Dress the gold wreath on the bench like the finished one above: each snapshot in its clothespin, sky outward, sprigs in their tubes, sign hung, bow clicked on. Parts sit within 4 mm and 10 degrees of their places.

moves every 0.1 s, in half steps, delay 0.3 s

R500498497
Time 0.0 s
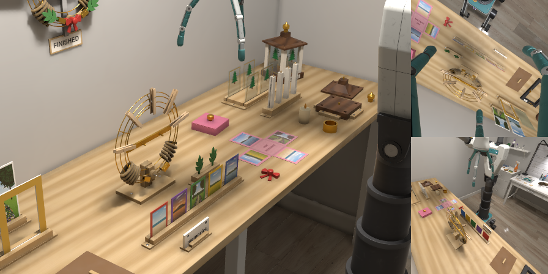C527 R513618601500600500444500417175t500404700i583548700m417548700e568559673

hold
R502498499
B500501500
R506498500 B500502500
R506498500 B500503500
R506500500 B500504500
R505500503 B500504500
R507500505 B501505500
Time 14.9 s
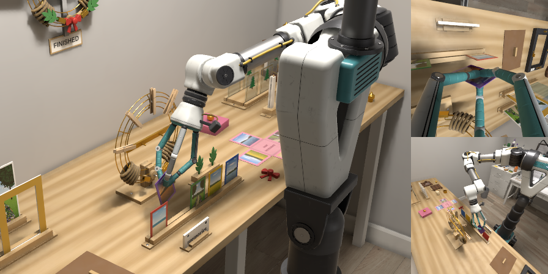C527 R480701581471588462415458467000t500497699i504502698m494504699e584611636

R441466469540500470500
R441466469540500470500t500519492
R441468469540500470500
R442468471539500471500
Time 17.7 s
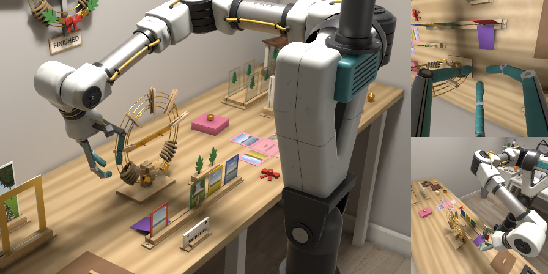C527 R450687573526589538414539467030t500478699i518511699m482511699e501594596

R593554472490502506500
R569562482491502505500
R547570490
R529572496
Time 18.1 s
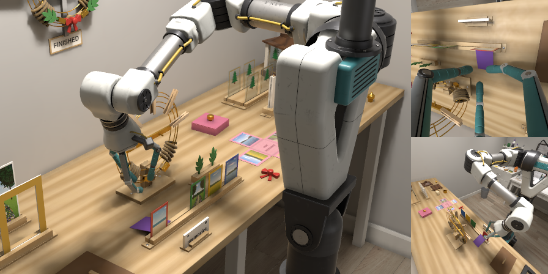C527 R469694568521593532412532465030t500479699i518511699m481511699e511596608

R517574501
R508566503e507538499
R505554503e502526496
R504536502
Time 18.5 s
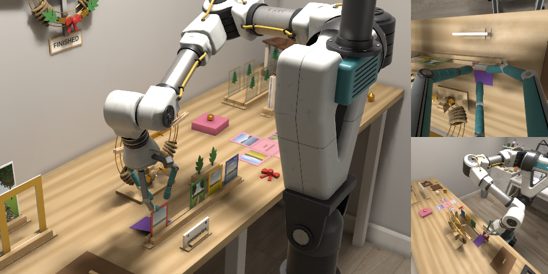C527 R477706566519594529411529465030t500479699i518511699m481511699e516603612

R503520500
hold
hold
hold
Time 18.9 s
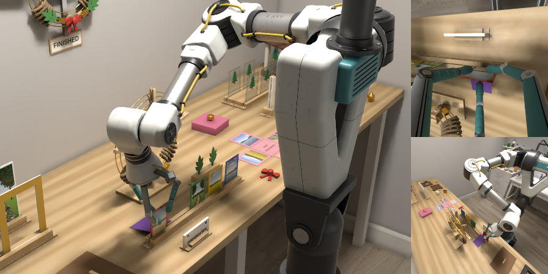C527 R478715567520594528411529465030t500479699i518511699m481511699e516608611

R500504497501500504500t500501500i498499500m502499500
R499510498502500506500t500503500i496498500m504497500
Ri496498500
Rt500503500i496498500m504498500
R500500497t500503500i496498500m504498500
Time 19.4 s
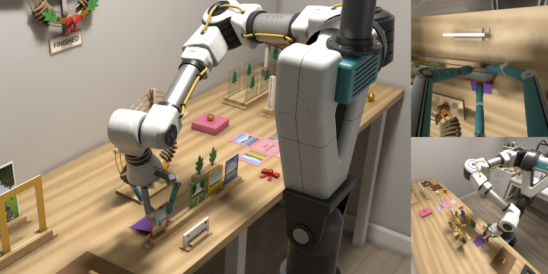C527 R478716567519594529411529465029t500479699i518510699m482511699e516609611

Rt500503500i496497500m504498500
Rt500503500i496497500m504498500
Rt500503500i496497500m504498500
Rt500503500i496498500m504498500
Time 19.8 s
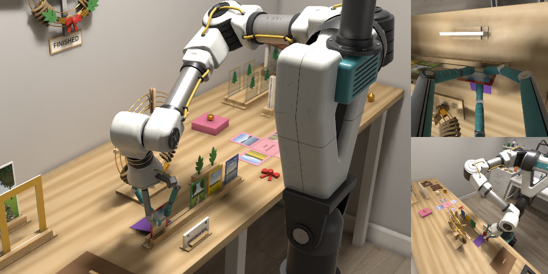C527 R477717568517594529410527465019t500483699i513508699m487508699e517610611

Rt500503500i496498500m504497500
Rt500503501i496498500m504497500
Rt500503501i496498500m499500500
Rt500504501i500501500m499500500
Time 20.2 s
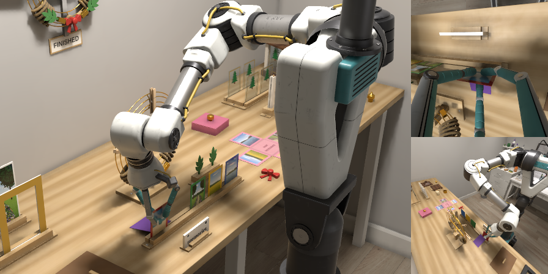C527 R477717568517594529410527465008t500487699i508504699m492505699e517610611

Rt500505500i501501500
Rt500506500
R500496497t500505498i492496497m507496497
R500484497t500511494i483490492m517491492
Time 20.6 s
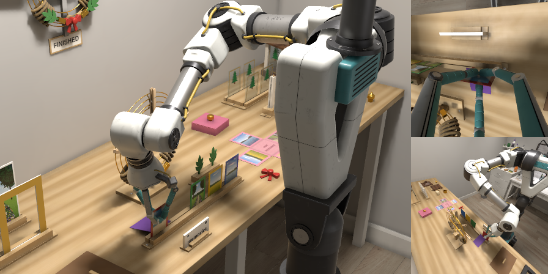C527 R477717568517594529410527465004t500492700i506503700m491505700e517610611

R500470497t500517491i474484487m525486488
R502454499t500518491i474484486m526486487
R502446499
R500448497i475485487
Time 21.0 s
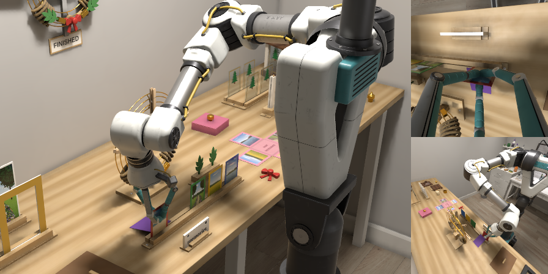C527 R477716568517594529410527465000t500496698i504503699m493504699e517610611

R500458497
R500474497
hold
hold
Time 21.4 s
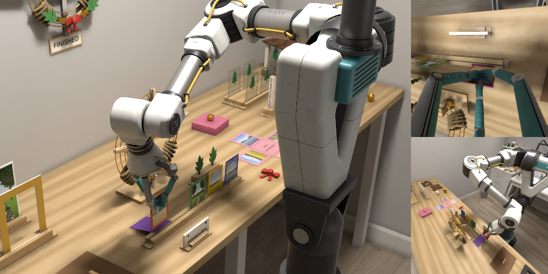C527 R478708568517594529410527465000t500496698i504503699m494503699e518605613

hold
hold
R506486513497498503500
R514474531492498507500
R522454558487500509500
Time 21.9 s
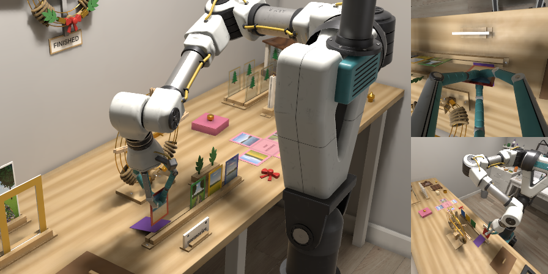C527 R477706568517594529410527465000t500496698i504503699m494503699e518604613

R530442577482500513500e615454580
R535428594478500514500
R539420605476498515500
R540416609475498517500
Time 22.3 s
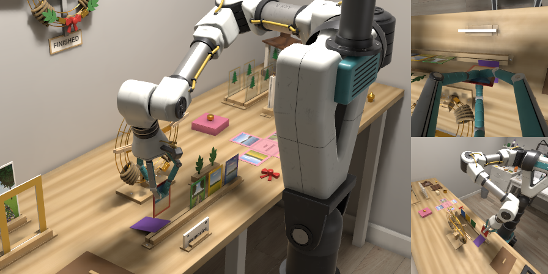C527 R479702573514596525410522463000t500496698i504503699m494503699e524601619

R541416610476498518500
R541416610476500518500
R541416610475500517500
R538416610475500517500e655478507
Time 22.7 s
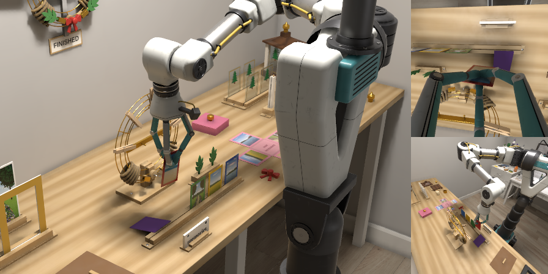C527 R485689591504599511409508460000t500496698i504503699m494503699e550593633

R538418610475498517500e642484498
R538418610476498518500e630488490
R540418609476498515500e611498487
R541418610476498515500e593498485
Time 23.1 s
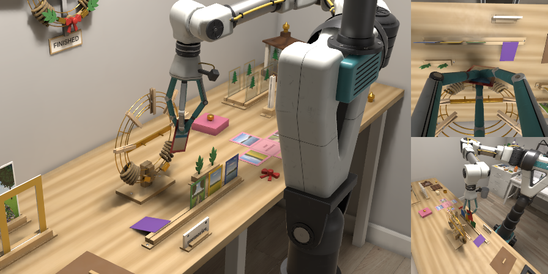C527 R491675609494600496409493460000t500496698i504503699m494503699e579589638

R538418610476498515500e570498486
R530424610476500515500e545498490
R516430606479500516500e517494495
R492446594484500512500
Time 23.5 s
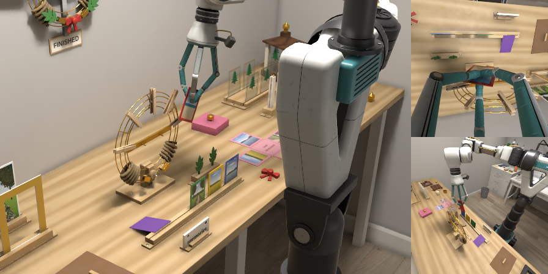C527 R497662627484597481411478461000t500496698i504503699m494503699e598587636

R471460582491498508500
R461478558495500504500
R462490539498500501500
R476494518
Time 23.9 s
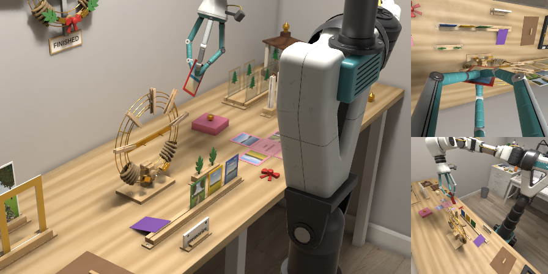C527 R498651644476592470413466465000t500496698i504503699m494503699e603586635

hold
hold
R500498497
hold
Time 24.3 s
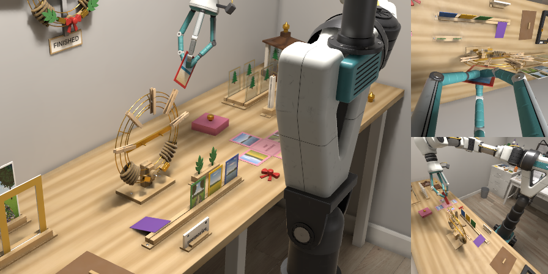C527 R492649651475591468414464465000t500496698i504503699m494503699e595585636

hold
R495508491
R491516487
R487524482498498501500
R487526479
R486526478
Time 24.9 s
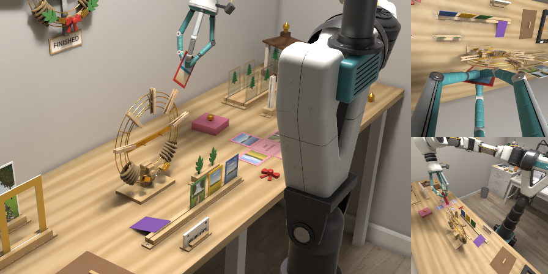C527 R492649651475591468414464465000t500496698i504503699m494503699e594585636

R487524476
R487524476
R487522479
R491514487
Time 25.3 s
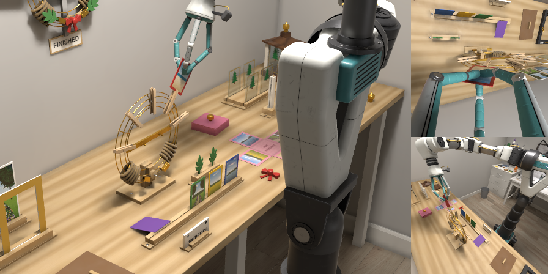C527 R490654649475591467414463464000t500496698i504503699m494503698e593586637

hold
hold
hold
Rt500517493m524487488
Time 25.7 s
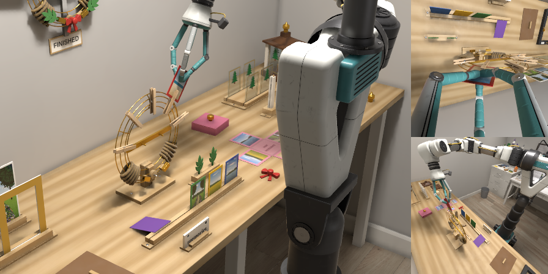C527 R488658646475591467414463464000t500496698i504503699m494503698e592587637

Rt500511495i483490491m517490492
Rt500499500i497498498m504498498
Rt500491502i507504501m495503501
Rt500491502i508505501m494505501
Rt500492501i507505501m494505501
Rt500497500m497502500
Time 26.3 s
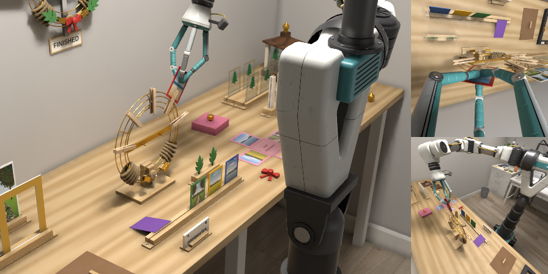C527 R488658646475591467414463464000t500494698i504502699m493503699e592588637

hold
R503494497t500498500i503502500m498501500
R507482505t500494500i506503500m494503500
R516464515t500494500m495503500
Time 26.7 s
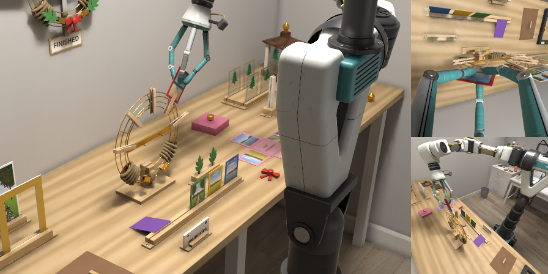C527 R488658646475591467414463464017t500485699i512507700m487508699e592588637

R528440532e513484497
R537426536504500499500i501501500e517476495
R544446504512500492500
R548482461521502484500
